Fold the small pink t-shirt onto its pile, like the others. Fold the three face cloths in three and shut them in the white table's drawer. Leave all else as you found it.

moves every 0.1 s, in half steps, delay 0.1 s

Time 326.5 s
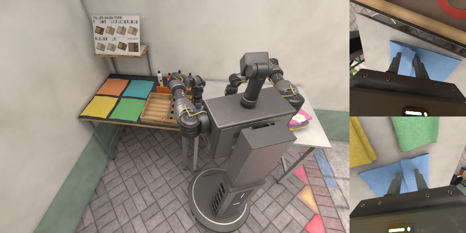C548 R589763490486597479491477403040e652665499 L537763492510597476511523597040e492664471

R503498512517500497500 L503498512516498500500
R501496513515500498500 L501498513515498498500
R500496516515500498500 L501496513515498498500
R502496515513502499500 L500496516515500498500e487486498
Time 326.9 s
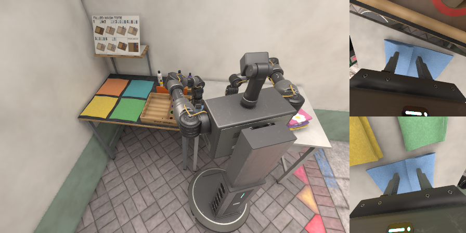C548 R589763493487599490491489401046e651663499 L538763495511599487510512599046e488663470

R502496515512502497500e494486501 L502494515513500499500e489488497
R502494515512500497500 L502494515511500498500e488496496
R500492512511500498500 L501492513509500499500e493492497
R501490509506500499500 L499490510506500499500
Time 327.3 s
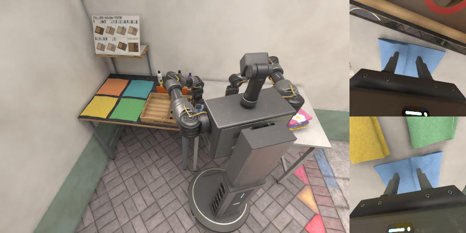C548 R589762496488599499490498401046e650661499 L538762498512599496510503599046e486661470

R501482506 L501482506504500500500
R502476503 L502478503
R499472503 L501472502
R499476503 L498476501
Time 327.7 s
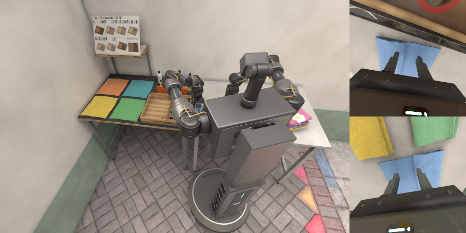C548 R590758497489599501490500401046e651658499 L538758499512599499510500599046e485658470

R500486500 L498486501
hold
hold
hold
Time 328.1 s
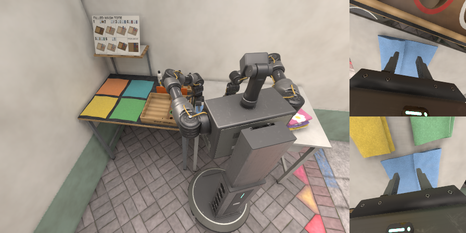C548 R590755497489599501490500401046e651657499 L538755499512599499510500599046e485657470

R501502506 L501500506
R502504515498500501497 L500502516497500499497
R505506525 L501508530
R509510534497500502500 L501512541496500500500
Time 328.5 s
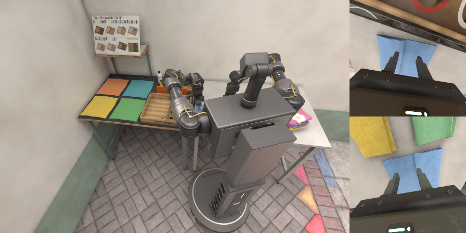C548 R590756499488599500490499401043e652657499 L538756502513599498510501599043e487657470

R509514539497500502500 L504514549494500501500
R511516542496500500497 L504514554494500501497
R510516540496500500500 L503514552497500502500
R509514539495500503500 L500516547497500502500
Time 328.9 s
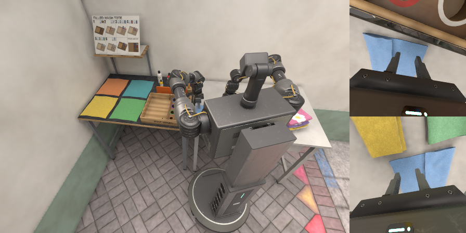C548 R592759508488599497490496401040e652659499 L539759512512599494510505599040e499661472

R506514529497500502500 L500516535
R505516520 L503516524498500501500
R501518509498500501500 L503516512
R501518502 L500516504
